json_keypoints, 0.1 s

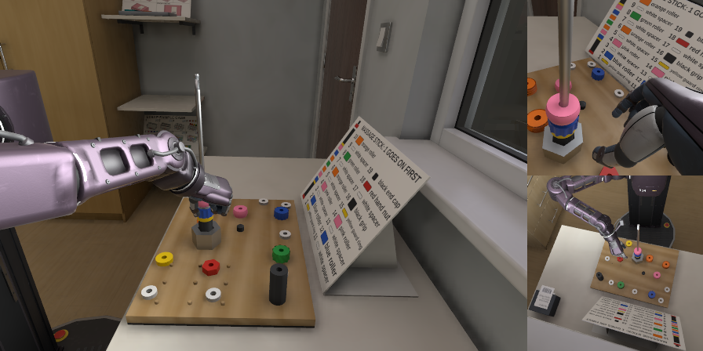R 447 -98 147, -10 38 -92, 97 26 0, 27, tips 13 12 105, 13 67 106, 5 36 62, -8 34 55, -18 33 50. Base. Camera 450 -653 472, 17 90 -41, 98 -17 2
{"arm": {"points": [458.7, -143.0, 257.4, 424.0, -104.1, 146.8, 469.5, -92.0, 146.9], "thumb": [12.8, 11.9, 104.7], "index": [12.6, 66.8, 105.5], "middle": [5.4, 36.2, 62.0], "ring": [-8.2, 33.7, 54.7], "little": [-17.7, 32.6, 49.6]}, "base": [0.0, 0.0, 0.000]}

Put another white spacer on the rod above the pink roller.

{"arm": {"points": [448.1, -191.0, 237.4, 422.0, -147.8, 126.4, 464.6, -143.0, 126.5], "thumb": [12.8, 16.9, 103.7], "index": [12.6, 60.8, 104.5], "middle": [5.4, 37.2, 62.0], "ring": [-8.2, 33.7, 55.1], "little": [-17.4, 32.5, 49.7]}}
